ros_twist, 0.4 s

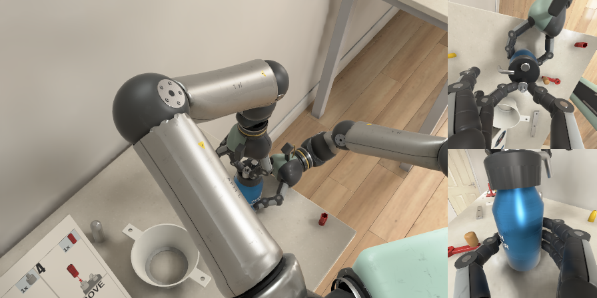R 529 125 53, -29 95 -9, 96 29 0, 62, tips 0 -42 144, 23 38 146, 0 38 146, -23 38 146. L 514 146 180, 1 0 -100, -75 -67 0, 14, tips 0 17 145, 23 -78 145, 0 -14 146, -23 -77 145. Base. Camera -87 417 1139, 56 -20 -80, -28 -96 4

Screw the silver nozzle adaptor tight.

right_twist: {linear: {x: 0.000, y: 0.000, z: 0.000}, angular: {x: 0.00, y: 0.00, z: 0.00}}
right_gripper: {position: 0.048}
right_thumb: {thumb_x: 0.000, thumb_y: 0.000, thumb_z: 0.000}
right_index: {index_x: 0.000, index_y: 0.000, index_z: 0.000}
right_middle: {middle_x: 0.000, middle_y: 0.000, middle_z: 0.000}
right_ring: {ring_x: 0.000, ring_y: 0.000, ring_z: 0.000}
left_twist: {linear: {x: -0.001, y: -0.001, z: 0.017}, angular: {x: 0.00, y: 0.00, z: 0.07}}
left_gripper: {position: 0.017}
left_thumb: {thumb_x: 0.000, thumb_y: 0.033, thumb_z: 0.013}
left_index: {index_x: 0.000, index_y: 0.000, index_z: 0.000}
left_middle: {middle_x: 0.000, middle_y: -0.049, middle_z: 0.019}
left_ring: {ring_x: 0.000, ring_y: 0.000, ring_z: 0.000}
cmd_vel: {linear: {x: 0.000, y: 0.000}, angular: {z: 0.000}}
